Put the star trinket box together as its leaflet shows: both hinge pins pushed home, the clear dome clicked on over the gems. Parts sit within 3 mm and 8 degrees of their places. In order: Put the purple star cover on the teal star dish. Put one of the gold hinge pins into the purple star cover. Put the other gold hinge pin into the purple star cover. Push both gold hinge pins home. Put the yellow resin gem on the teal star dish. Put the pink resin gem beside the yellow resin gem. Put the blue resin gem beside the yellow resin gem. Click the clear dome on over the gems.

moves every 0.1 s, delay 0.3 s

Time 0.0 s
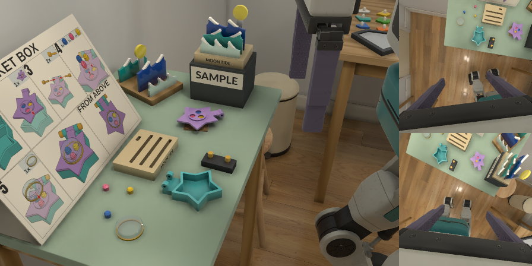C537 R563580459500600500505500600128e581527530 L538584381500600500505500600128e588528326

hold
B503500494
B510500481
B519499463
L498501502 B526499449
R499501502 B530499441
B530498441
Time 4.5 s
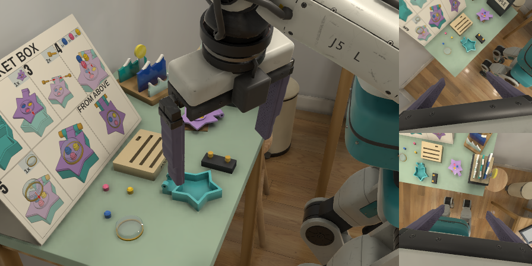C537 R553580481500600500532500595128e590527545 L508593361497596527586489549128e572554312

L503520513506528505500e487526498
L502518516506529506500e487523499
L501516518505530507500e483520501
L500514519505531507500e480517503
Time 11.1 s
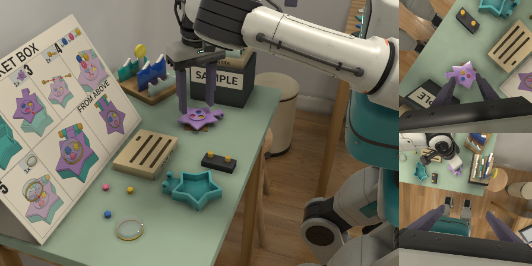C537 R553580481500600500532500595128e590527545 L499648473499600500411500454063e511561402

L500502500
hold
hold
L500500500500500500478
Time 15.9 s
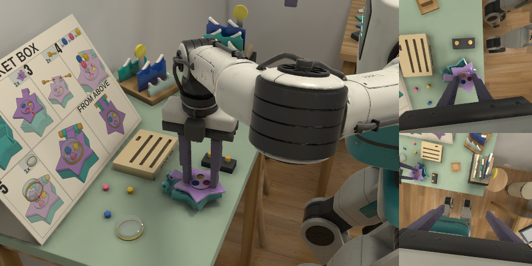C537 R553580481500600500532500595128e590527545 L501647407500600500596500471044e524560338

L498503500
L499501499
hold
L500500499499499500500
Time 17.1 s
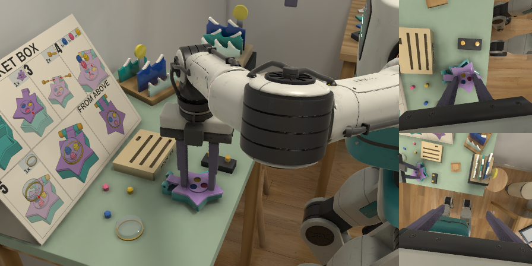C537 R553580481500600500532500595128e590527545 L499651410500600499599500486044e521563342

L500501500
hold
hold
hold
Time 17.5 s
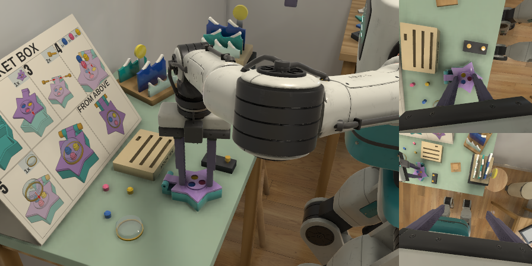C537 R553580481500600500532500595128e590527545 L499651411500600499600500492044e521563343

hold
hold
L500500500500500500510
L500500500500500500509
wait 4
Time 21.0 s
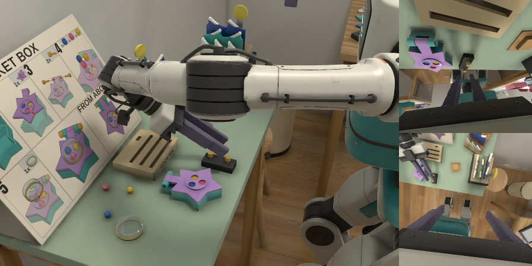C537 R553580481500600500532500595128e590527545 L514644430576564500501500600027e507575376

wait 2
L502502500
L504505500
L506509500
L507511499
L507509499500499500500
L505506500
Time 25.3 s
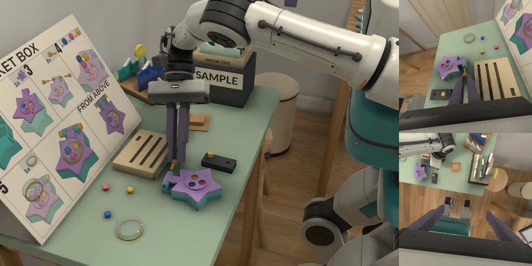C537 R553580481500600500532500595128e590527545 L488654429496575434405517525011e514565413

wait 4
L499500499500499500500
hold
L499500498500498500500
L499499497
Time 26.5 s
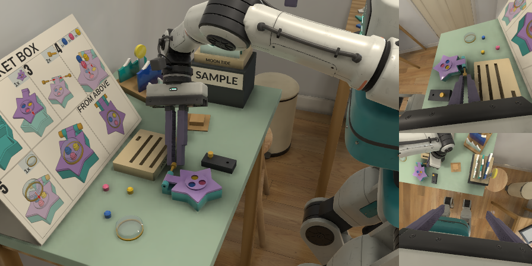C537 R553580481500600500532500595128e590527545 L487655428498575434404517523011e513566413

L499500496
L500500498
L500500499
hold
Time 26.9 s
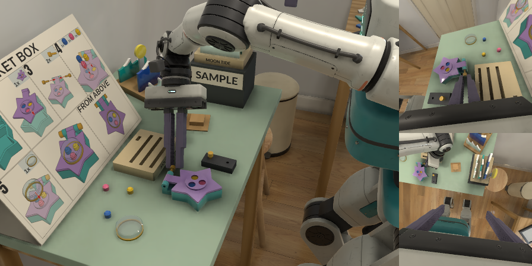C537 R553580481500600500532500595128e590527545 L487655425498575434404518522011e513565411

hold
hold
hold
L500500500500500500510
L500500500500500500503
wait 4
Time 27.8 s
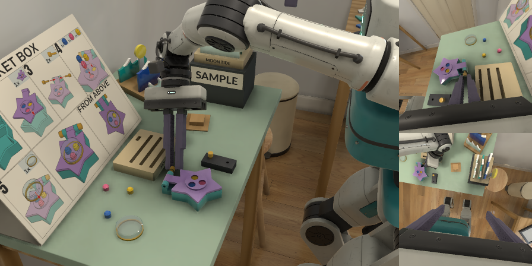C537 R553580481500600500532500595128e590527545 L487655425498575434404518522011e513565411

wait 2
R500500504 L499496500
R499499510 L499491500501501500514
R499498520 L502485502501504501500
R500498528 L506480503501509502500
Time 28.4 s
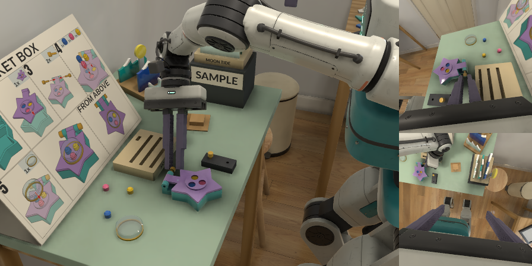C537 R553580481500600500532500595128e590527545 L487655425498575434404518522014e513565411

R504498535e518512521 L513479506503518504500
R509498539e523513523 L518481508504525505500
R516500538e525515523 L522485509503530507500
R520502533e526516521 L524489510501532508500
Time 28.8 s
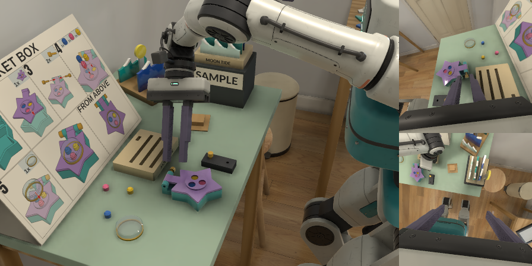C537 R552579489500600499532501595128e593530550 L488649426492576435406516529028e513559408

R518503524e521513515 L525493511499532509500
R513502515 L524496510497531509500
R506501507 L521502508497527508500
L517507507497522507500
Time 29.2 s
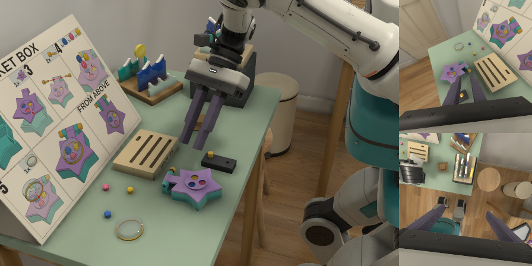C537 R559580505500600499532501595128e604537560 L497642430458576450427504568028e519544405

R500500500 L511508504498513505500
L505508501499506502500e499509510
L501505500e497507503
Le499503501
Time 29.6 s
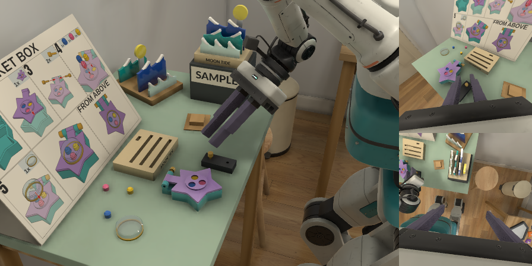C537 R562580509500600500532500595128e608540563 L507642434430565473464500593028e525540416

L500500500
hold
hold
hold
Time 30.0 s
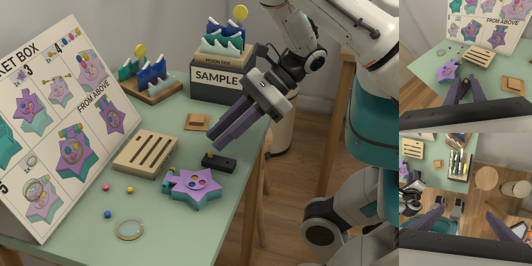C537 R562580509500600500532500595128e608539563 L507644434428565474466500594028e525542416

hold
L498502499500500501500e496506499
L497505499e492511497
L495510498e488516495
L494511497e486518492
L495510497e488517493
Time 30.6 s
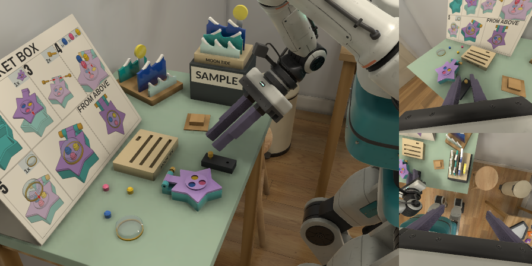C537 R562580509500600500532500595128e608540563 L507645434428564474466500594028e523544416

L497507499e492513495
L498503500e496507497
hold
hold
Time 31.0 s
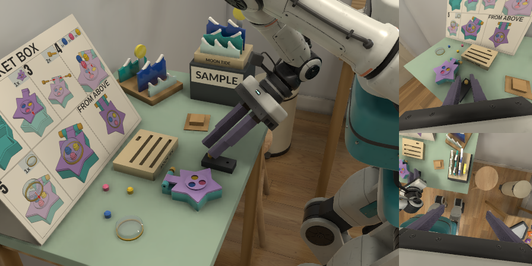C537 R562580509500600500532500595128e608539563 L505649433428564474466500594028e518551413

L501501500500500500473
hold
L500500500
hold
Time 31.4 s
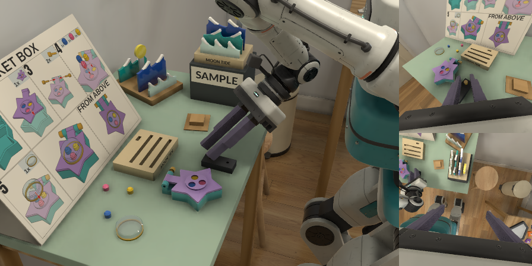C537 R562580509500600500532500595128e608540563 L504650433428564474466500594028e518552413

hold
hold
hold
hold
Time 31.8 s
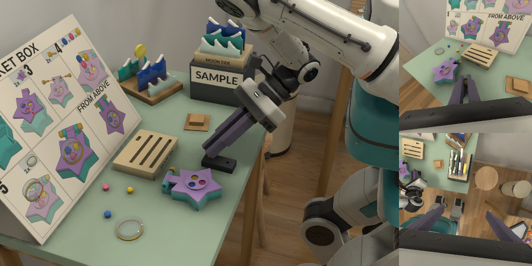C537 R562580509500600500532500595128e608540563 L504650433428564474466500594011e518552413

L500497500
L500492500
L500486499502499499500
L499481498506498497500
L497482496514497493500e491487447
L494485492521495489500e488497420
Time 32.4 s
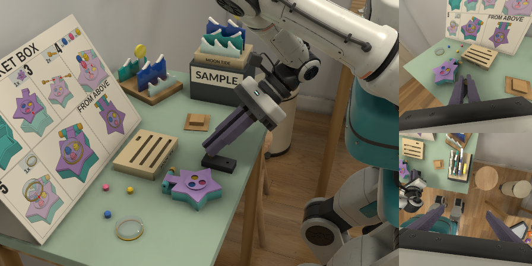C537 R562580509500600500532500595128e608540563 L504648433428564474466500594011e518551412

L490491486524492486500
L487495483526491485500
L485498480525490484500
L483500476523489482500
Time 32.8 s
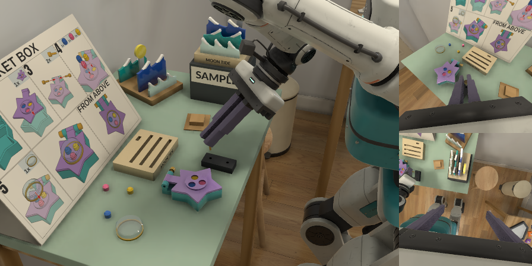C537 R562580509500600500532500595128e608540563 L502640430439578488459482589011e514546378

L481501473522488480500
L479502470522487478500
L477505469521486476500
L478507469520486474500
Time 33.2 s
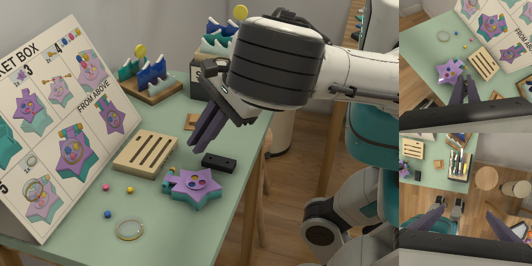C537 R562580509500600500532500595128e608540563 L497639422458591509441466573011e522554345

L481509472518487472500
L483510476516488471500
L486512482513489471500e484504513
L490514488511490473500e478509518
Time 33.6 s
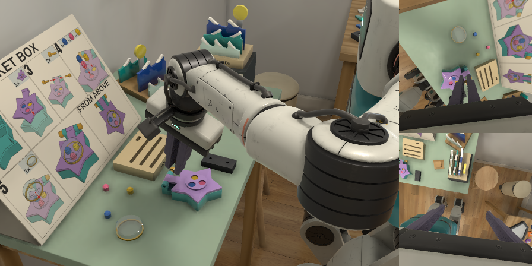C537 R562580509500600500532500595128e608540563 L486641407493593537414476544011e536570323

L493517494508492479500e480515517
L497521499504495486500
L500519502502497493500
L500513503
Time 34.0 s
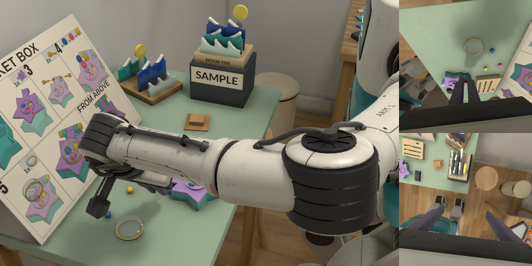C537 R562580509500600500532500595128e608539563 L481646400521582554404505529011e530573328

L500507501500500500500
hold
hold
L500500500
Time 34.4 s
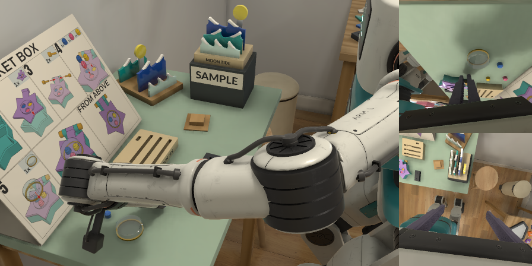C537 R562580509500600500532500595128e608539563 L480654401529575559405517525011e526578333

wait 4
L500500501500499500500
L500500502
L501500502499499500500
L501500503499498500500
L501500503
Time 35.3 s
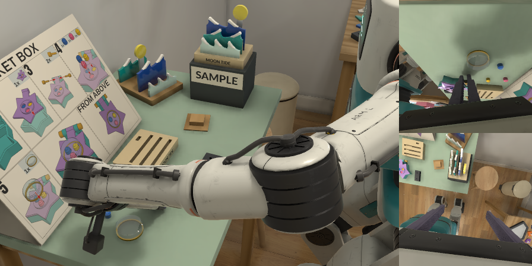C537 R562580509500600500532500595128e608539563 L480655401529575559405517525011e526578333

L501500503
L500500503
L501500504
L501500505
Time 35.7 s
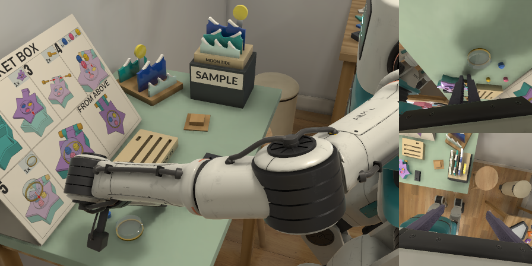C537 R562580509500600500532500595128e608539563 L481655402527576559404517522011e526578332

L501500505
L501500504
L501500502
hold
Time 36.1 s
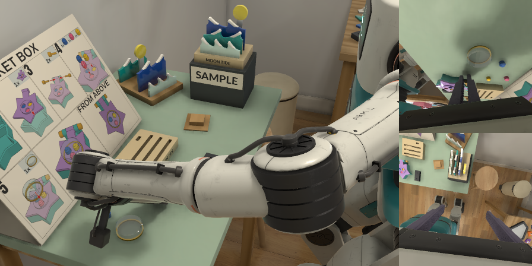C537 R562580509500600500532500595128e608539563 L481655404527576559404517522011e526578333

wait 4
L500500501
L500500502500501500500
L500500503500502500500
L500500503500503500500
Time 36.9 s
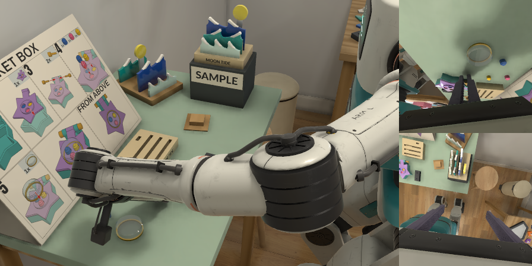C537 R562580509500600500532500595128e608539563 L481655405527576559404517522011e526578333

L501500503500503500500
L501500502500503500500
L500500502
L500500502500501500500
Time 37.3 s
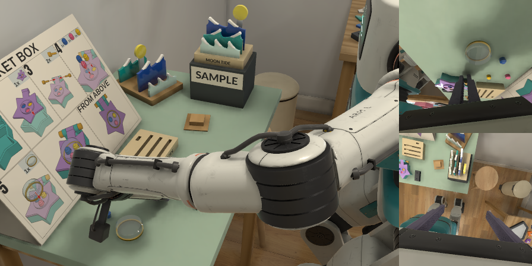C537 R562580509500600500532500595128e608539563 L481655406529576558405517526011e524578335

L500500501500501500500
hold
hold
hold
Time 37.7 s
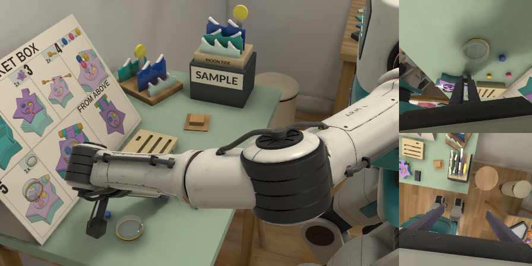C537 R562580509500600500532500595128e608539563 L482655407531576557406517528011e523578336

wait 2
L500500501500501500500
L500500502500503500500
L500500503500503500500
L500500503500502500500
L500500502500502500500
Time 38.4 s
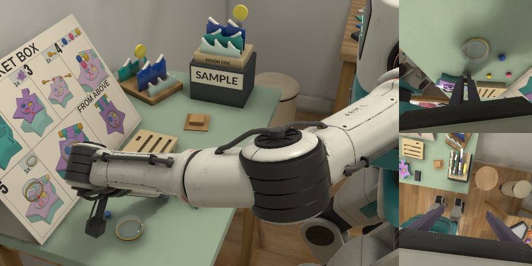C537 R562580509500600500532500595128e608539563 L482655407532576557406517530011e522578337

hold
hold
hold
hold
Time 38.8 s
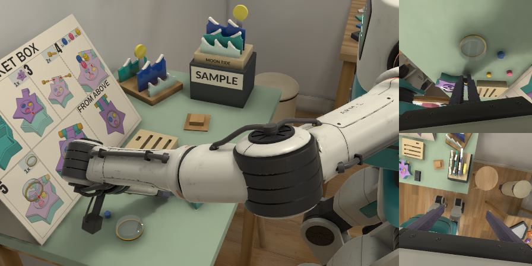C537 R562580509500600500532500595128e608539563 L482655408534576555407517533011e521578338

hold
L500500500500500500510
L500500500500500500503
hold
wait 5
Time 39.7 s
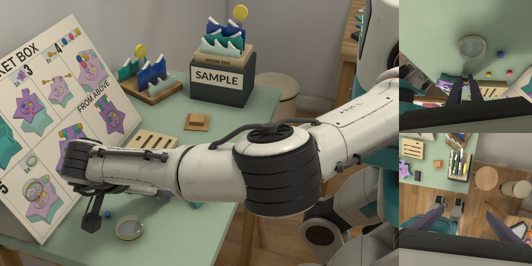C537 R562580509500600500532500595128e608539563 L482655408534576555407517533014e521578338

L500496500
L500491500500500500540
L499485501500503503540
L500481502500507506540
L501480504499513511540
L502483504499519516540
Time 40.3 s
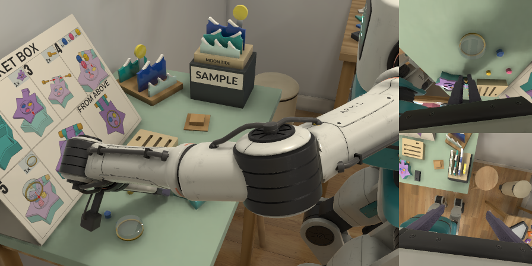C537 R562580509500600500532500595128e608539563 L482653408534576555407517533014e522578338

L502486506498523519537
L502489506497525520500
L503492507497527520500
L503494506496528518500
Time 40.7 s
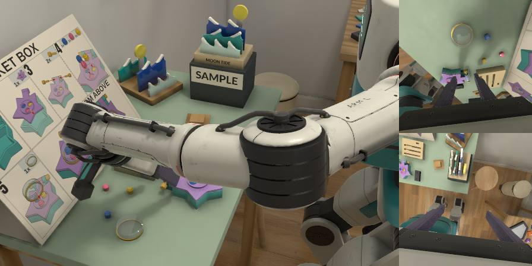C537 R562580509500600500532500595128e608539563 L482645410531582548414502551054e523574337

L503496506495529516500e495488510
L502498507495529515500
L502500507494529514500
L503502506493530513500
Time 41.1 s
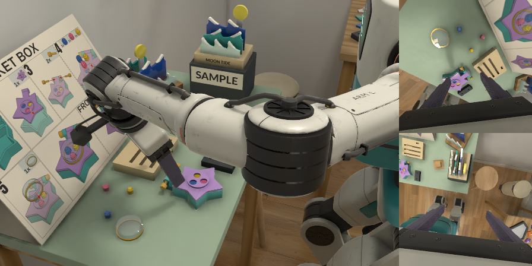C537 R562580509500600500532500595128e608539563 L483641413521592533444484581091e522570338

L503504506492531512500
L503506506492530511500e492493516
L502509506492526508500e493493515
L501510504493521506500e493496515
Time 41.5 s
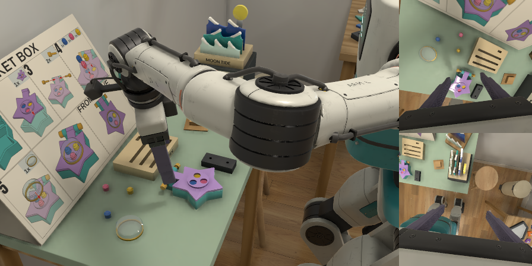C537 R562580509500600500532500595128e608540563 L484641416510598515496486599091e519565345

L501510503495513504500
L501508501498506502500
hold
L500501500
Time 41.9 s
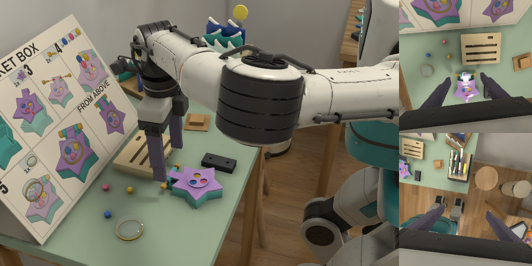C537 R562580509500600500532500595128e608539563 L485644418502600502531498595091e516563350

L500500501500500500500
hold
L500500500
hold
